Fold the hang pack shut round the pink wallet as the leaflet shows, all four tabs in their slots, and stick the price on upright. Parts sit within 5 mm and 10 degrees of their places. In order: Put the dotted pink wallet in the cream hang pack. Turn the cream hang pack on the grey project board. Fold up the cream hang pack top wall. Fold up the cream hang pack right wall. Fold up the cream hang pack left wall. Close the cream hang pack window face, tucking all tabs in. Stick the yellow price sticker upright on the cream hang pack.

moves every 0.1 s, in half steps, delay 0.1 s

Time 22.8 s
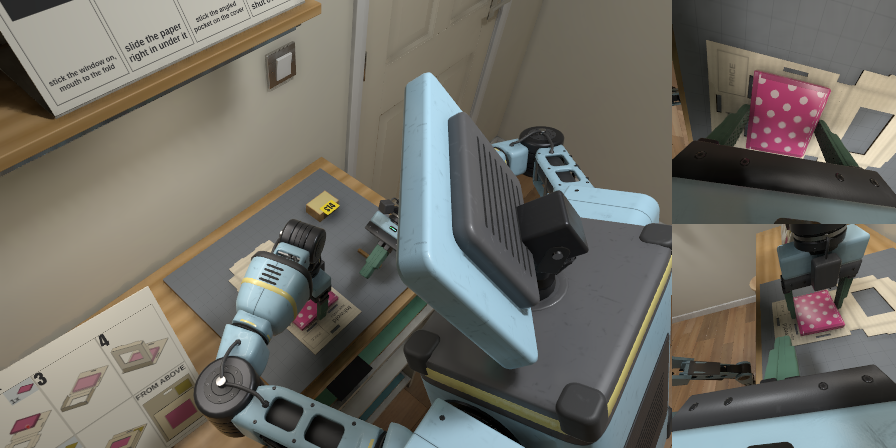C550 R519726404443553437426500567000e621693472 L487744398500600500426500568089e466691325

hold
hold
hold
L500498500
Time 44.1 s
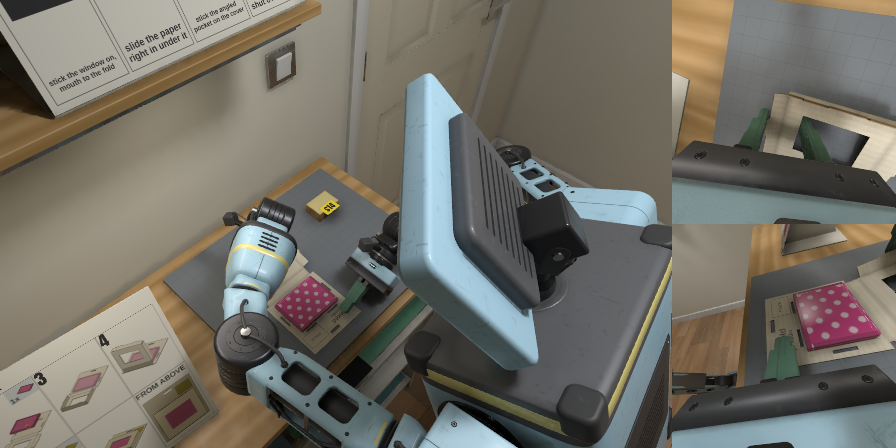C550 R509742392442551436426500567000e607704468 L452740410459590489558536573043e473679340

L505498504481492518500
L505500504485494514500
L505500504486494513500
L505502504488494512490
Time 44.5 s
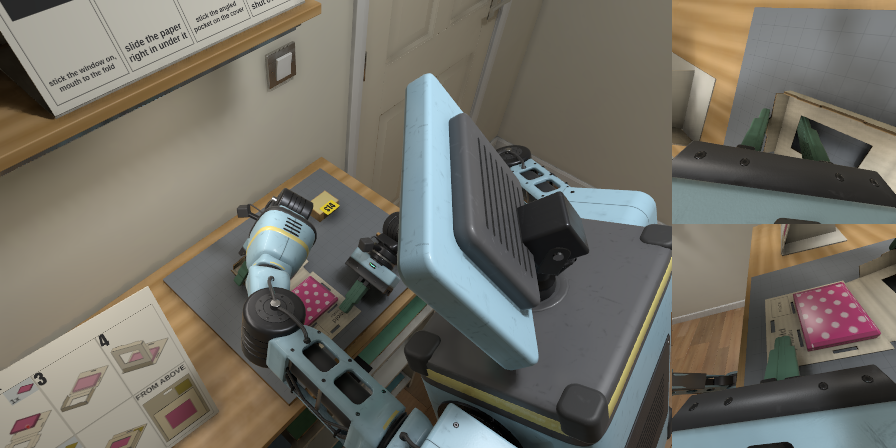C550 R509742392442551436426500567000e607705468 L453740410449583476550551570039e479678348

L503502505488494512490
L502502503486494513495
L502502503485494514500
L500502504488496512490
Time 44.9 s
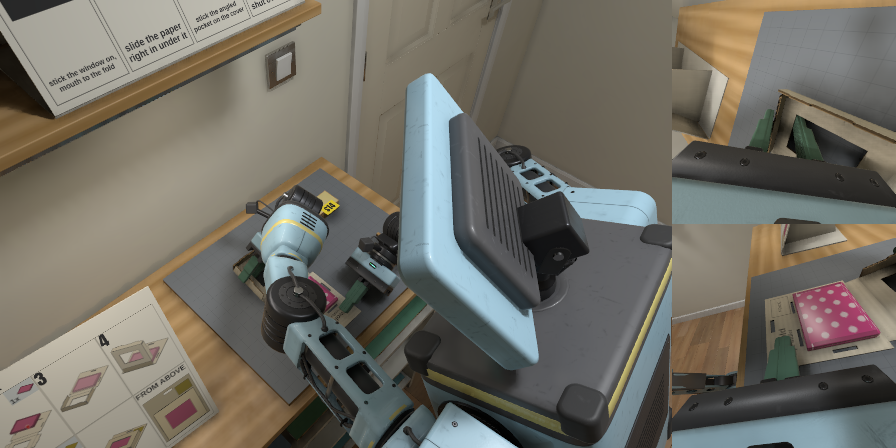C550 R509742392442551436426500567000e607705468 L454739411443574465541563566028e487680355

L501504506492498507500
L500504504498498504492
L501506506
L501506506500500500494
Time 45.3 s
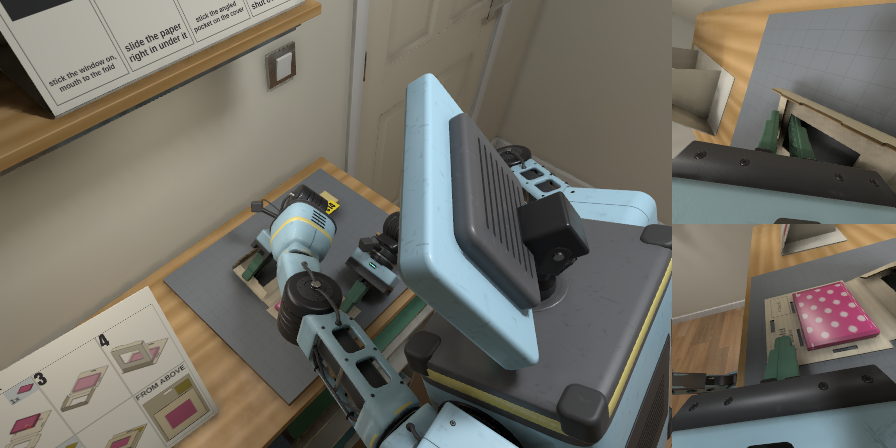C550 R509742392442551436426500567000e607705468 L454740412440570461537568564015e493683359

L501506506
L500506504
hold
L499504503502500499497
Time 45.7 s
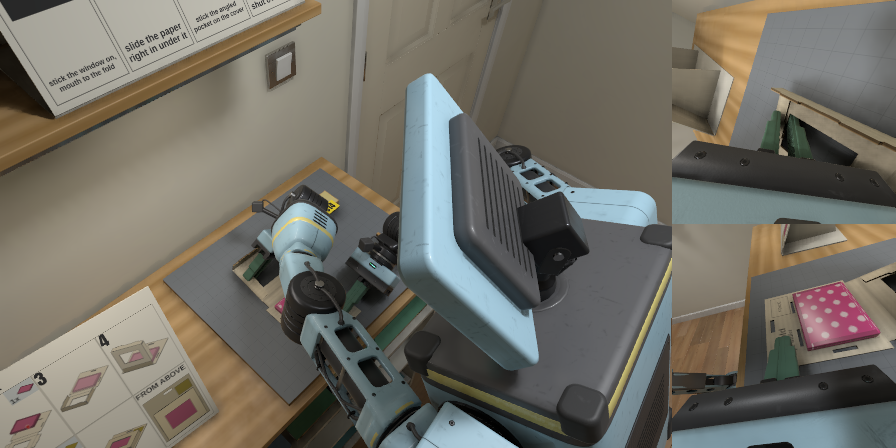C550 R509742392442551437426500567000e607705468 L455741412440569460537568563011e494684360

hold
hold
L501496502503500498500
L500490500506502494540
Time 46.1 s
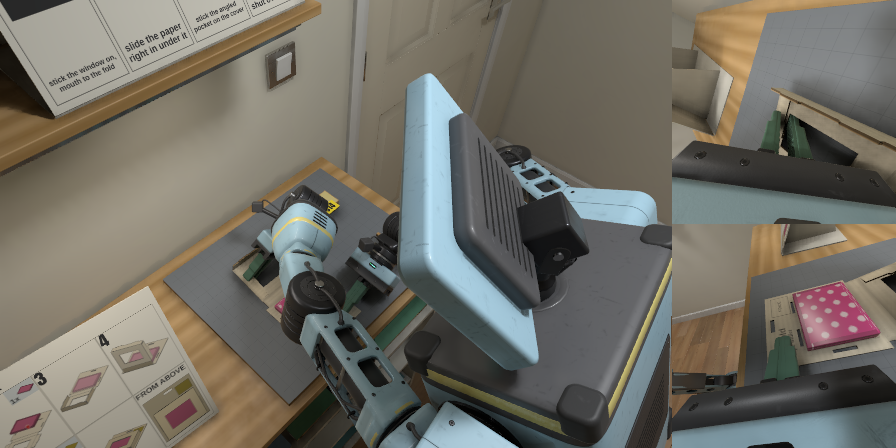C550 R509742392442551436426500567000e607705468 L455740412440570461537567564011e494683359

L501482497510504489540
L501476495514504487537
L501474495519504482500
L507474500525508476500e443464450
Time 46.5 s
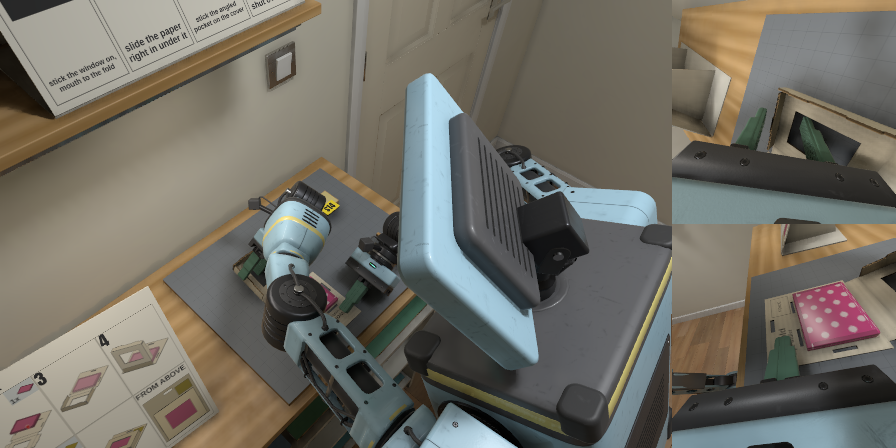C550 R509742392442551436426500567000e607705468 L455736411446579470545557569056e484678352

L534478534528508469500
L566486568528508465500
L584496592525510464500
L581502594524510465500
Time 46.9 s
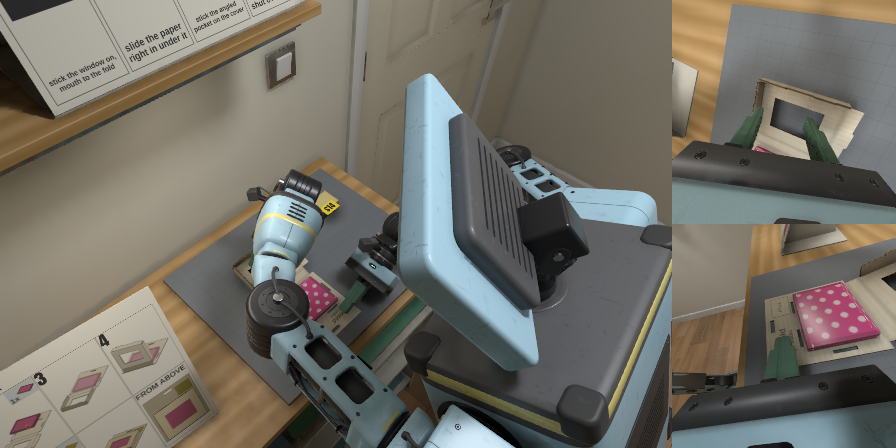C550 R509742392442551436426500567000e607704468 L467732424466593491561529574056e483676352

L551528567518506475500
L520548537511504484500
L502540515
hold
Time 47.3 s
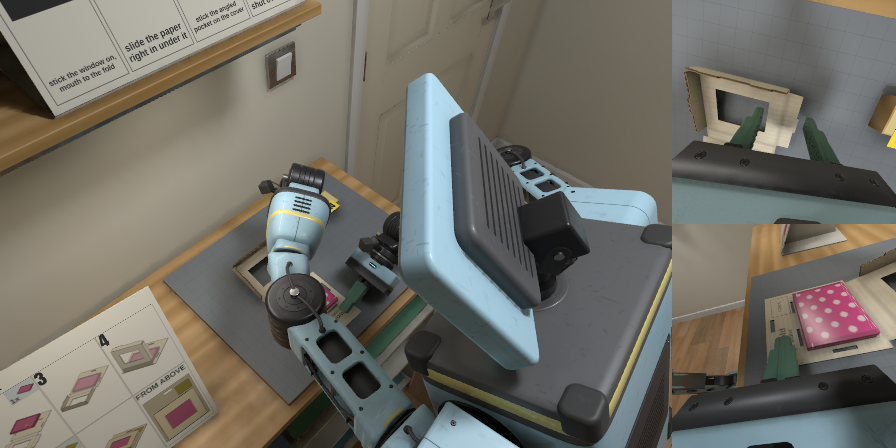C550 R509742392442551436426500567000e607704468 L474738433478598501566514574056e488680356

hold
L498502501
hold
L500504500
L499510494501498506500e489496493
L500516488503496510500
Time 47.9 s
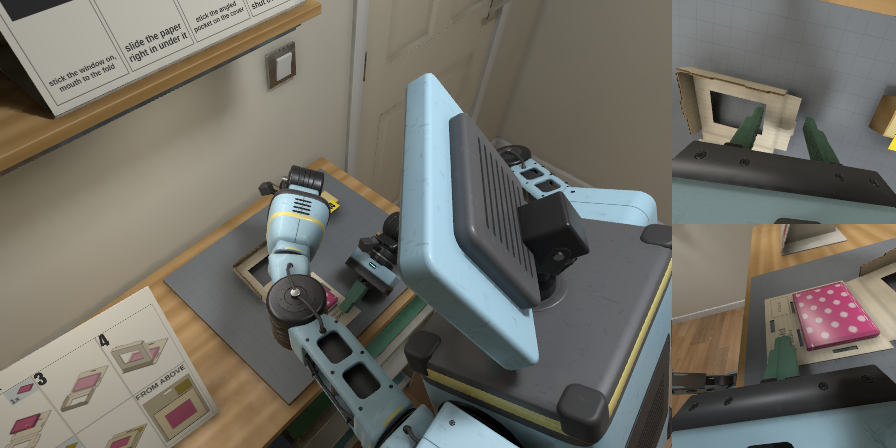C550 R509742392442551436426500567000e607705468 L474739433477597501566514574056e488681355

L499520491
L496522498
L497516502
hold
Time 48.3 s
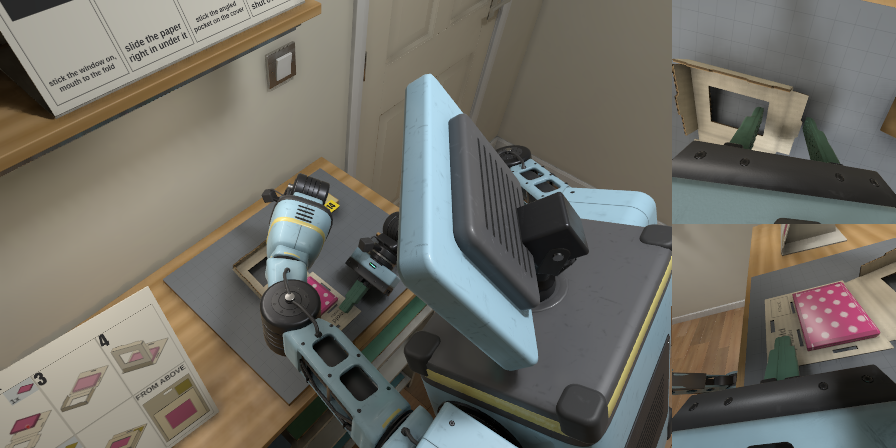C550 R509742392442551437426499567000e607705468 L474743432474596502564516575056e486682354

L498502501
L498502501500498500485
hold
hold
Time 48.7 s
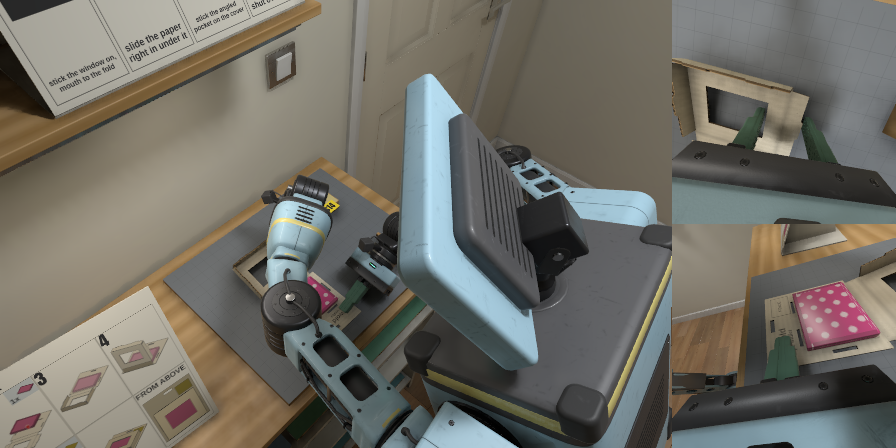C550 R509742392442551436426499567000e607705468 L474743432474596502563516576046e486682354

hold
L499500503506502494500
L499496503517506485500
L501494502526508478500
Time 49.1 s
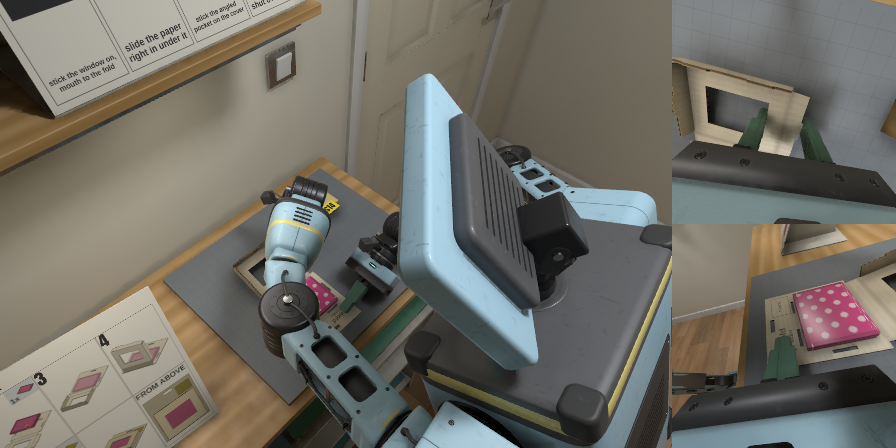C550 R509742392442551436426499567000e607705468 L474743432478597508565509575045e483683351

L500492500529508474500
L499494498528508472505
L497494499528508472500
L496494498529508474504e464524442
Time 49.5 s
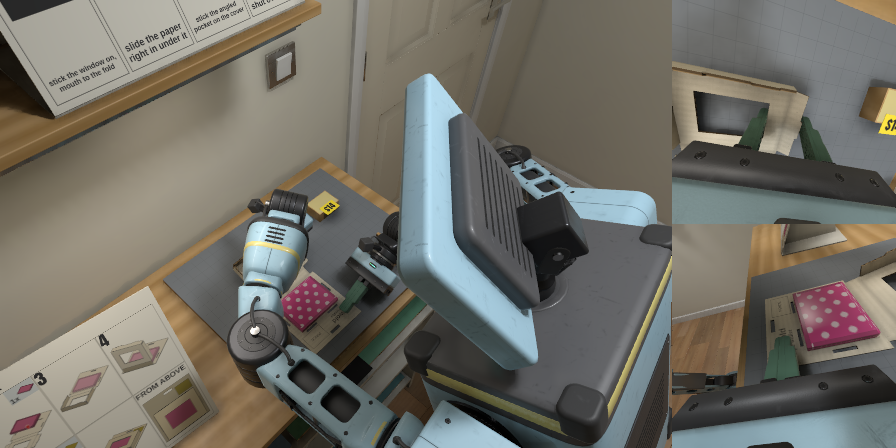C550 R509742392442551436426500567000e607705468 L475742432498596528569481570043e473688339

L496494498529508474504
L496494498526508478490
L496496498521506481500
L497498499517504485500
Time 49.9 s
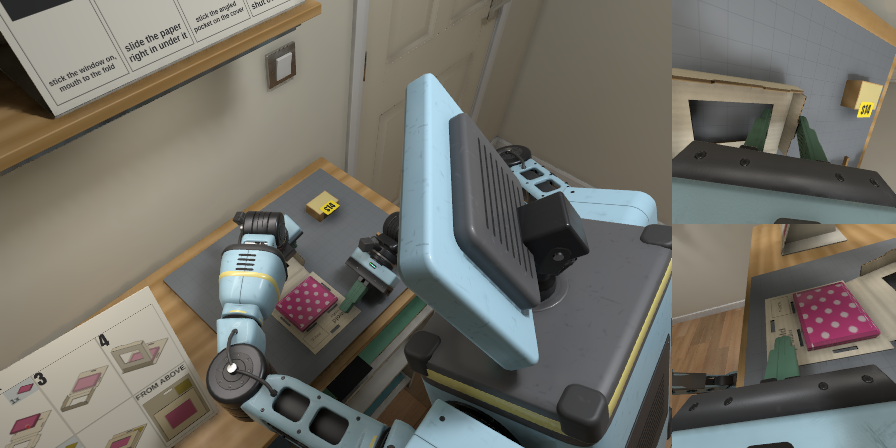C550 R509742392442551436426500567000e607704468 L474740431513589544568460561034e469692331

L497498499515504486500
L497498499515504486493
L495500499514504485500
L495500499514504485500
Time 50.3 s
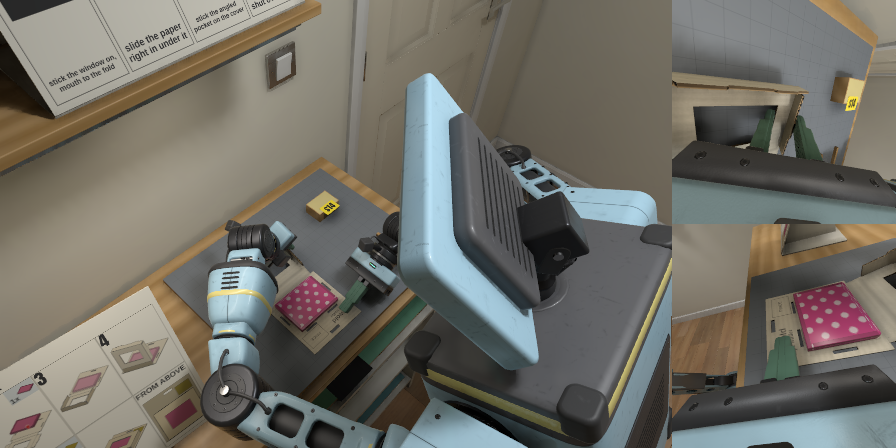C550 R509742392442551436426500567000e607704468 L474740430523581554565446553028e467697325

L495500499514504487500
L494502497512504488492
L494504497512502488500
L494504497509502492492
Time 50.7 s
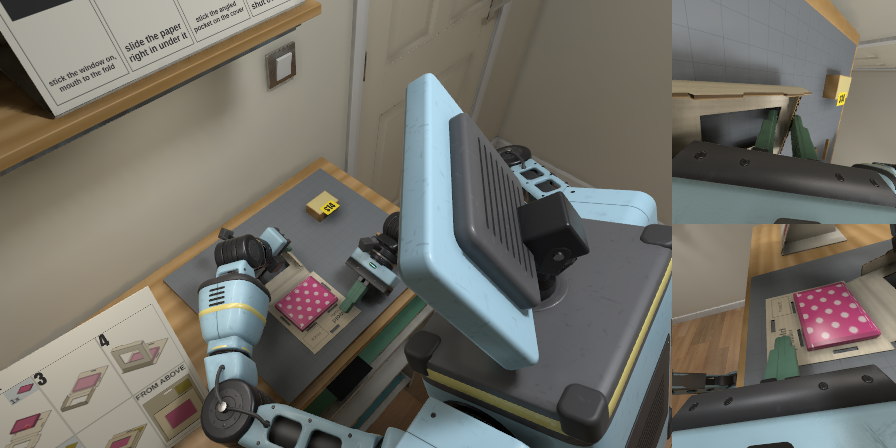C550 R509742392442551436426500567000e607704468 L473740430533572561560434545020e468703321

L493506495
L495504499501500497493
L495506499
hold
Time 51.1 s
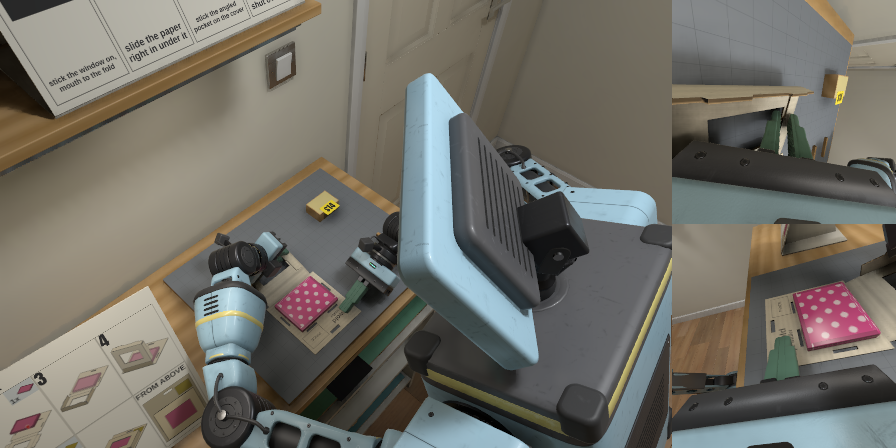C550 R509742392442551436426500567000e607704468 L473741429535570562560432543011e468705320

hold
L497502499498498501500
hold
hold
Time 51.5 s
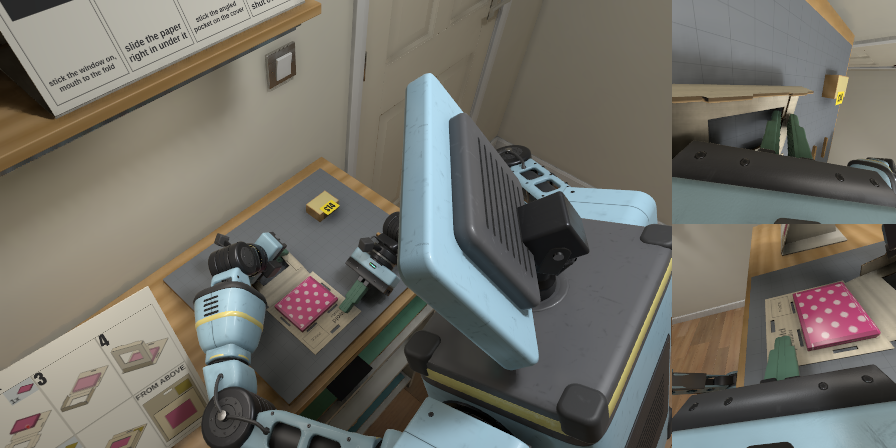C550 R509742392442551436426500567000e607704468 L472741429535570562559432543011e468705319

L500496500497500502500
L503490501494498506540
L504480500489496509540
L506474499485496511540e490458511
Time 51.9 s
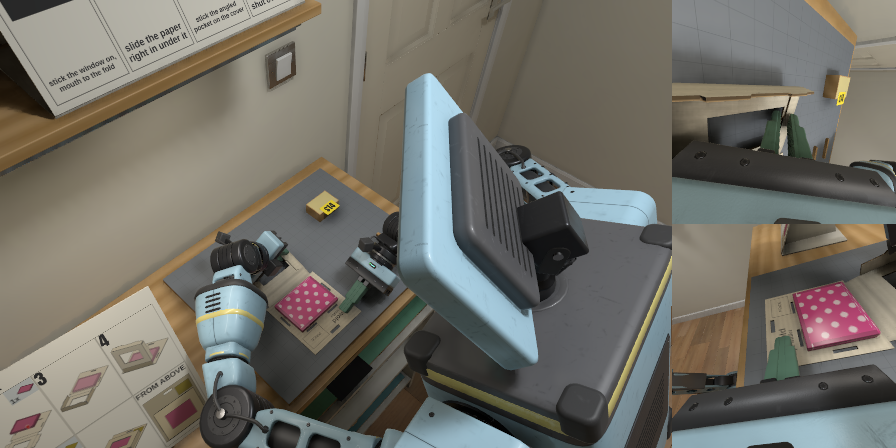C550 R509742392442551436426500567000e607704468 L472740429532573561561435546012e467703320

L509472499480496517540
L503476498476498523537
L495474496479522528500
L489476493486550531500
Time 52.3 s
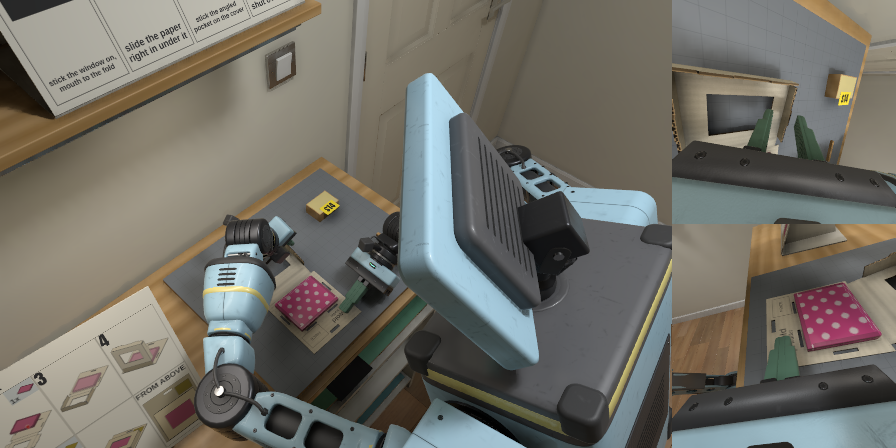C550 R509742392442551436426499567000e607704468 L474734428520584549569452554038e466694324

L480484493488564530500
L473494493486568531500
L467498491487566533500
L464498491489568532500
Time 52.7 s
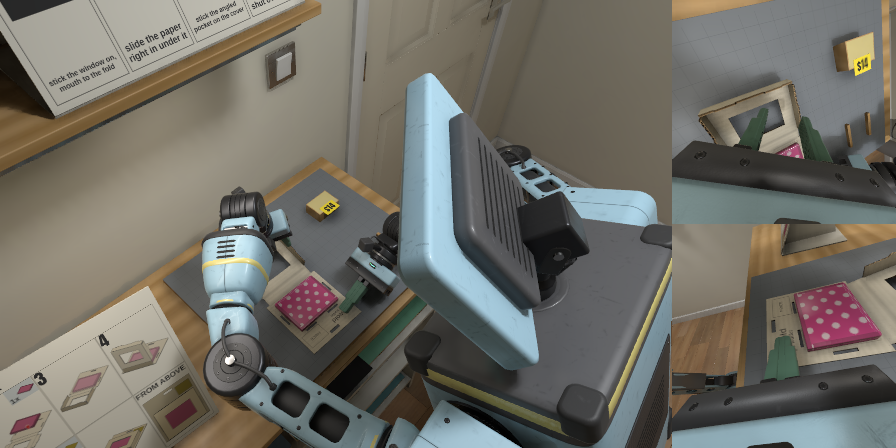C550 R509742392442551436426500567000e607704468 L468730426518594529597478513044e470684334

L464498491489568532500e519464536
L463498492487566533500
L464498493487566533500
L467504496488566530500
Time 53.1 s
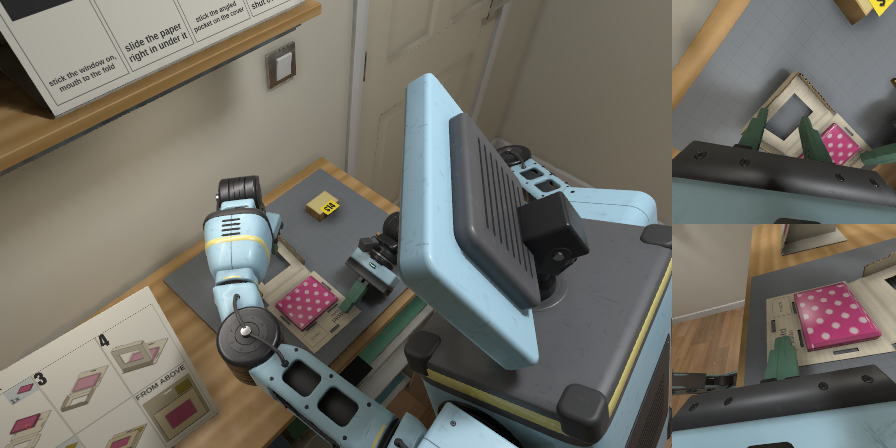C550 R509742392442551436426499567000e607704468 L461729424506599514594499465044e474678341

L469516499489562529500
L473532502492552526500
L484544505495530515500
L491550505
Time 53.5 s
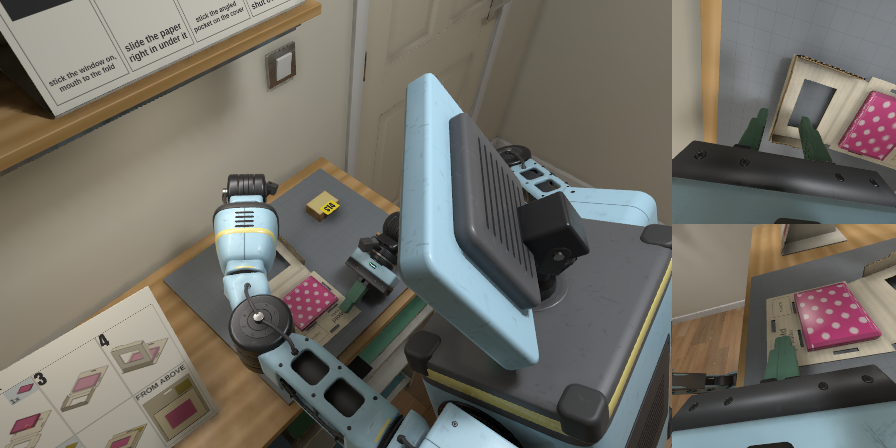C550 R509742392442551436426499567000e607704468 L456734424493599508575510435044e476678344

L496544505
L497536502500500500500
L497518502
L498508501
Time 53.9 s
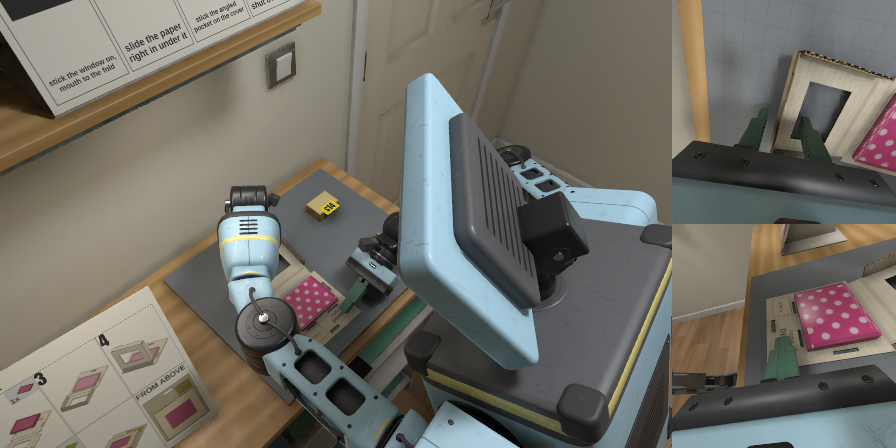C550 R509742392442551436426500567000e607704468 L455742424492599507574510433044e478683346

hold
hold
L509506504500504500500
L518508503500506500500
L518498499499504498500
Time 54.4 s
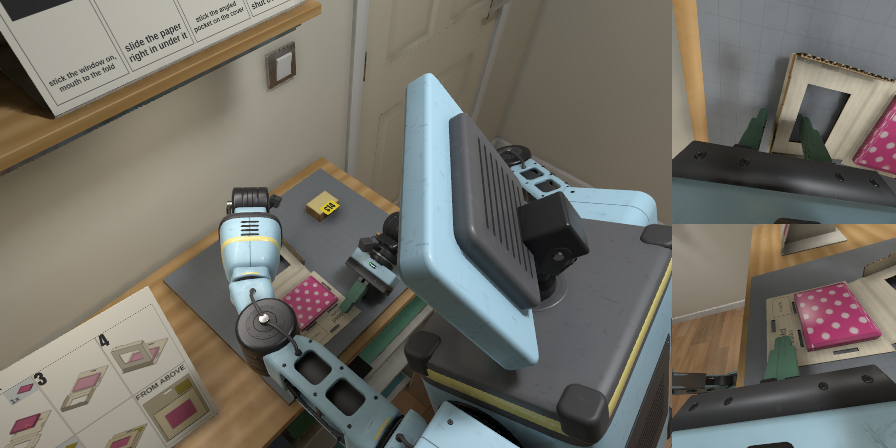C550 R509742392442551436426500567000e607704468 L457743425493599507572510432044e478683346

L510484494496502498500
L509470492494500494500e498476501
L513460490492500491500
L519450484489500490500
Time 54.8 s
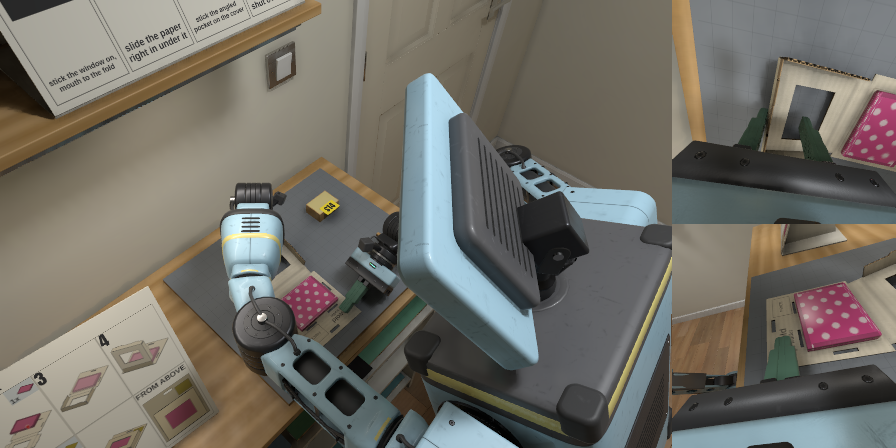C550 R509742392442551436426500567000e607704468 L460738423495600505572507431045e477681345

L525446479488502488500
L531444470488502488500
L536448467487500486500
L538454462487500486500
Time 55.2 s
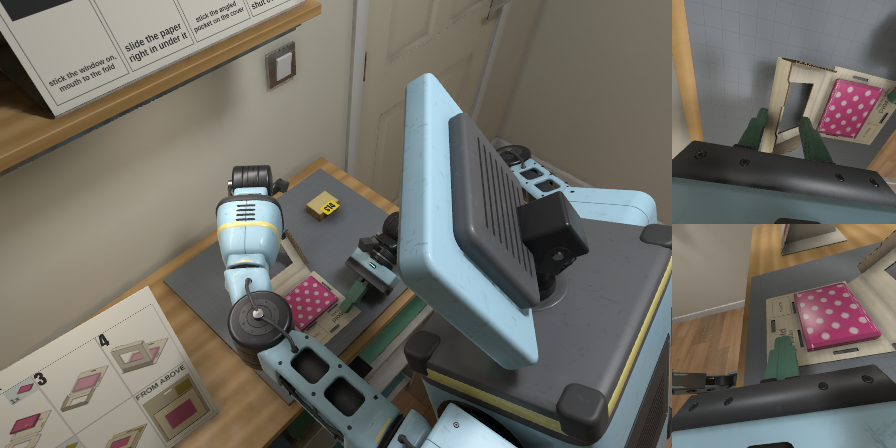C550 R509742392442551436426500567000e607704468 L465726418503600497572496431044e476675344

L540460461487500486500
L540466458487500486500
L543472459487500486500e486488480
L543480459487500489500e487490482
